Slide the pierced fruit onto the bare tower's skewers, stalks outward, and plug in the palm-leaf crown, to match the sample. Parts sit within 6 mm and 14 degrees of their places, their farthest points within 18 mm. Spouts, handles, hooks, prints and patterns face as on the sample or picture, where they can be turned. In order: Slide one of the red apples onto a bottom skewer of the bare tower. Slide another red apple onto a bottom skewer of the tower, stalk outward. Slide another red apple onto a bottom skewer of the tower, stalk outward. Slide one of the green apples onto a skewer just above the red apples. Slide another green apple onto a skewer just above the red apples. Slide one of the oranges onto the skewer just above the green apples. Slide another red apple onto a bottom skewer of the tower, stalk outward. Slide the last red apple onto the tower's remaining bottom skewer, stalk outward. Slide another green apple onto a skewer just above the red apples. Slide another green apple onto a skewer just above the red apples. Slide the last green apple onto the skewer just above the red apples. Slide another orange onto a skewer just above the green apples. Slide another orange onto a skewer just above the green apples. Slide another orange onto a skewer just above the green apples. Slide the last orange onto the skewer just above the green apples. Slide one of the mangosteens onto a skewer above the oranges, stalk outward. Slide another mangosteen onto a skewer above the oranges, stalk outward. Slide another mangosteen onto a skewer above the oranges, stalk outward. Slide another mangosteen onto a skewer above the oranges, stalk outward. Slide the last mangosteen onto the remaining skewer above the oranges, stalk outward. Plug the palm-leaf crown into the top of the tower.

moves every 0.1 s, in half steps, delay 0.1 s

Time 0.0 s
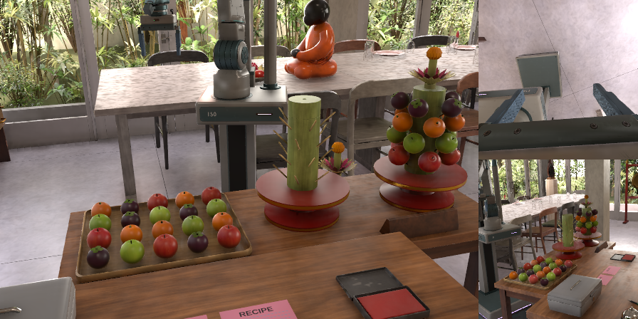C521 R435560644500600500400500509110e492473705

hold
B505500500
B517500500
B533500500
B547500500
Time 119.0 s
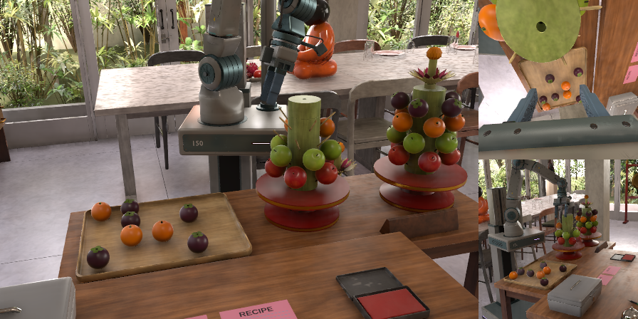C521 R515572517471595485513488402067e499475597

R409560463502520478500
R410562463502520478500
R410564463501522480500
R412564464501522480500
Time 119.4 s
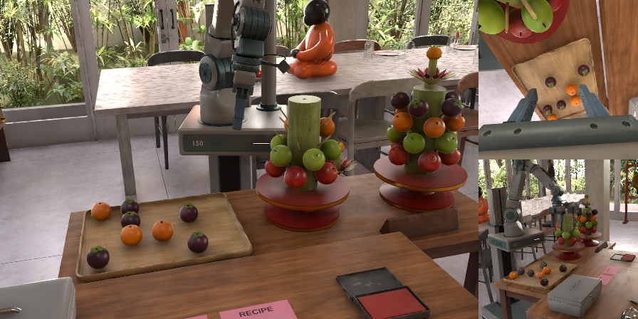C521 R496585509484598490497490401067e499477589

R412566466500522477500
R412566466498522477500
R412568466498522477500
R416568467498520477500
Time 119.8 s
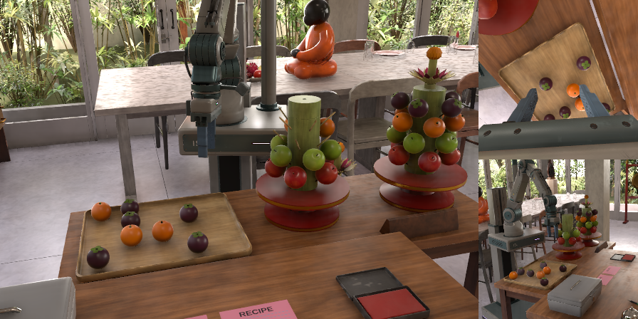C521 R480597502496600492482492402067e495482575

R416570467498520477500
R418572467498522477500
R423578471498522477500
R433580473496520476500
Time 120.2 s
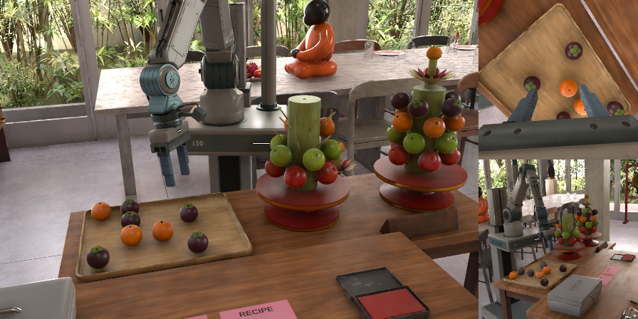C521 R461613495513599491464496407067e483491559

R451578481497516481500
R470568488498514485500e448548461
R489542495
R496516499
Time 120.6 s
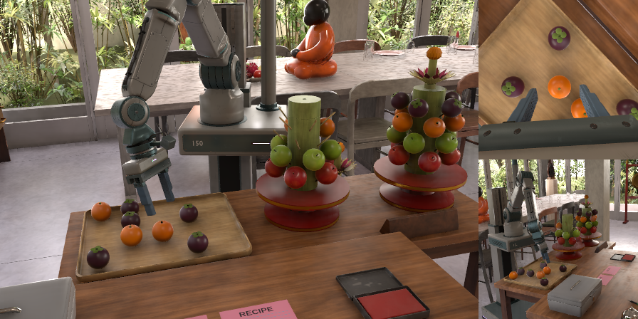C521 R452628491525596487454500411067e468502548

hold
hold
hold
R500526500
R502552501
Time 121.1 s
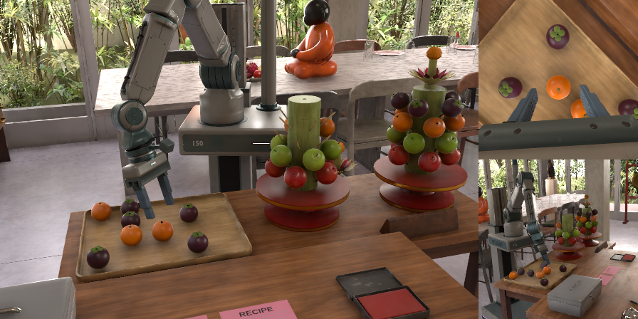C521 R452629491525596487453500412067e467503547

R501566502
R500558500
R500548500
R500538500
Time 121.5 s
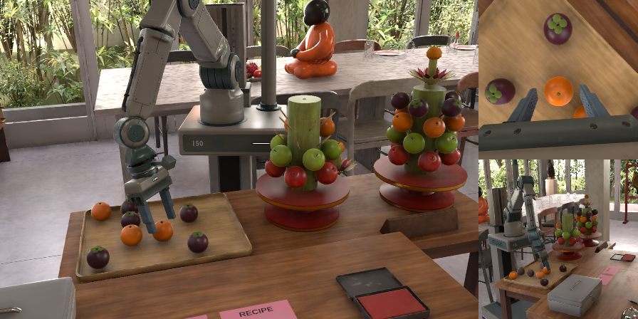C521 R452640491525596487453500412067e463510542

R500520500
R500506500
hold
hold
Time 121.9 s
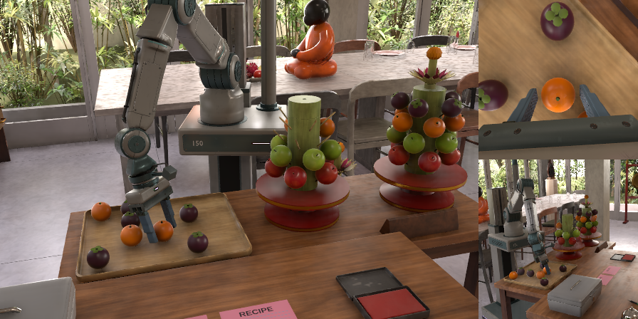C521 R452645491525596487453500412067e461513540

hold
R500500500500500500478
hold
hold
hold
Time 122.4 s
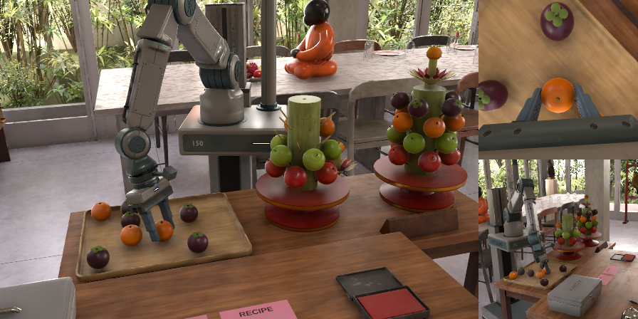C521 R452645491525596487453500412050e461513540

R499488502
R499468502
R508448500e531466517
R526436497503500503500e549460519
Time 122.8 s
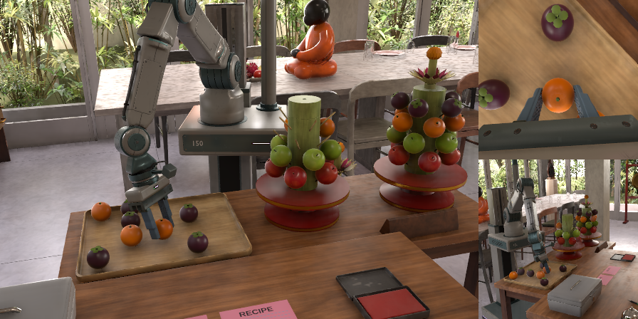C521 R452643491525596487453500412048e462512541

R549434495507502506500e568458518
R572436495510502509500e584460519
R589442493512502509500e597466518
R597448493511502511500e601472519
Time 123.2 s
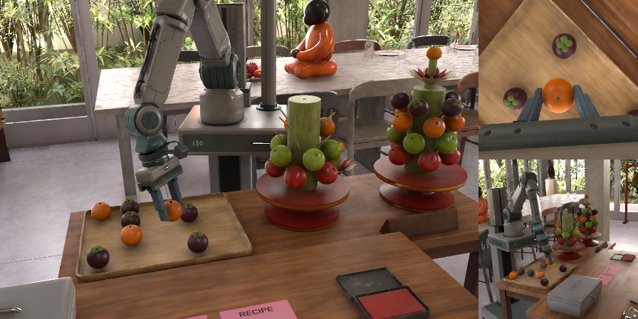C521 R461630491522597490452502412048e474503545

R599450494511502513500
R599450494511502513500
R601454494513504514500
R599454494513504514500
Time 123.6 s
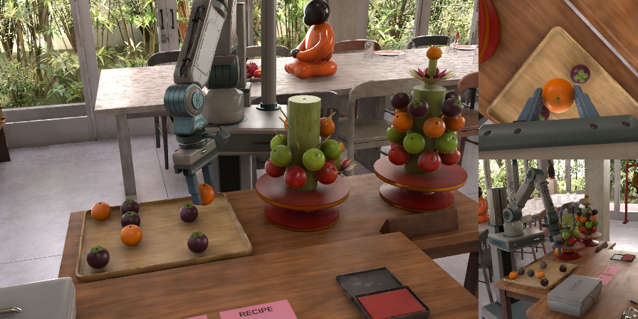C521 R481619489513599498451504413048e494498550

R601454494512504516500
R599454496512504518500e581506524
R600456498512504518500e577510521
R601458500510506517500e571514519
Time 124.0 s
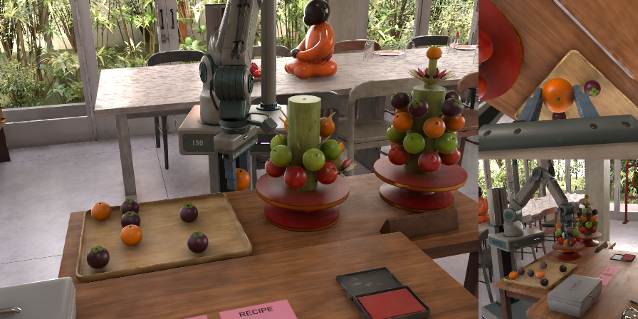C521 R501610488502600506448506415048e510498555

R601456502510506517500e564514517
R600456506510506517500e562520515
R601456511512506518500
R601458517511506520500
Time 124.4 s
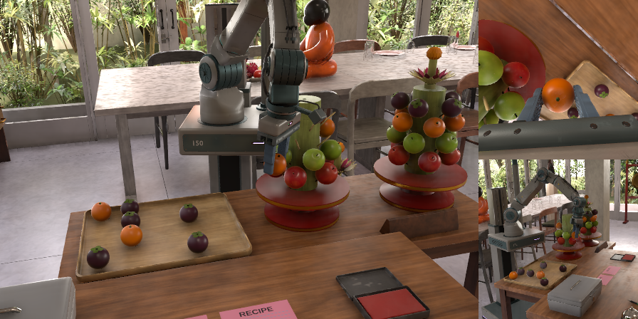C521 R522601489490599514444506417048e524500559

R599460525511506520500
R596460534509506519500
R592462543509508519500
R588464551511508520500
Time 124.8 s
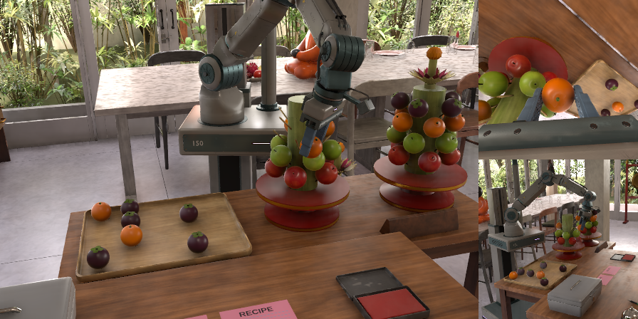C521 R542593494477595522440504420048e535505562

R577472554512506518500
R556480552510506517500
R533488540507504512500e529516514
R515494521504502507500e517510507
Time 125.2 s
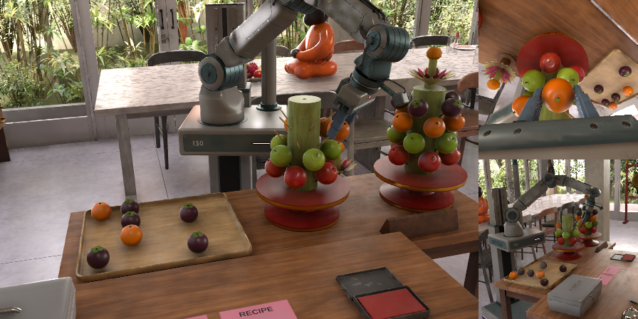C521 R558587505466589529436501423048e543509565

Re506504500
hold
hold
hold
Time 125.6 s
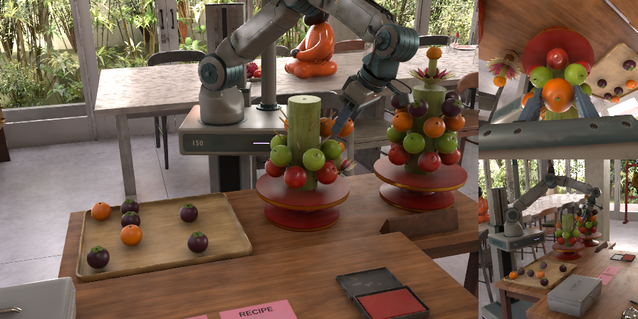C521 R560587507464588531435501424048e545511566

hold
R490510506501500498496
R484520512
R479526517500500500500
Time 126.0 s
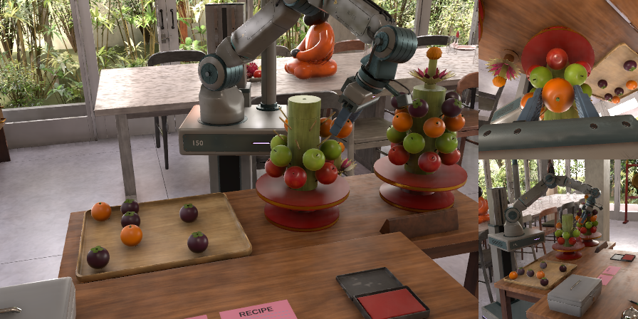C521 R559588508464588532435501424048e545510566

R479526517
R479526517
R479528517
R478528519
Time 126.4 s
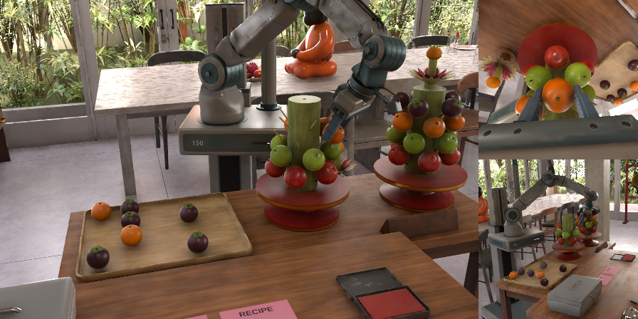C521 R555593511464588531435501424047e544508568

R479526517
R489514509
R498502501
R498500499
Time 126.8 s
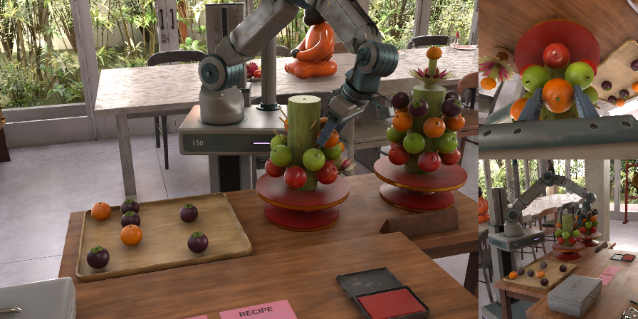C521 R553595513464588531435501424048e543506570

hold
hold
R498502499500500500520
hold
R500500500
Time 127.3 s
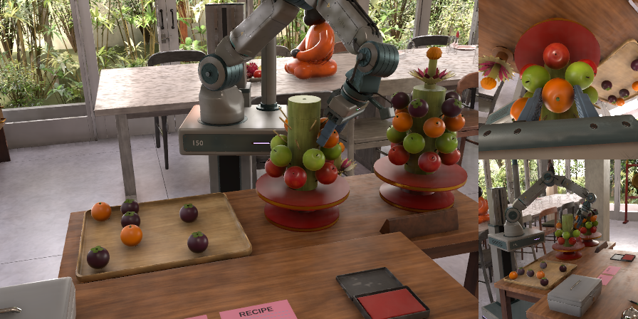C521 R553596513464588531435501424055e543507569

hold
R502496499
R513482489
R523466475
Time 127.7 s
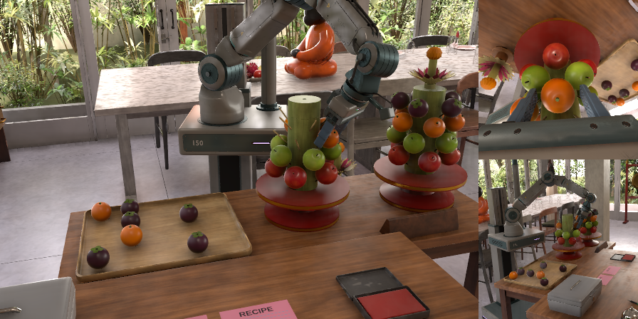C521 R553596513464588531435501424067e543507569

R522450456499504498500
R507444442497508497500
R470452428491512494500e478508465
R435468426488516491500e467498468
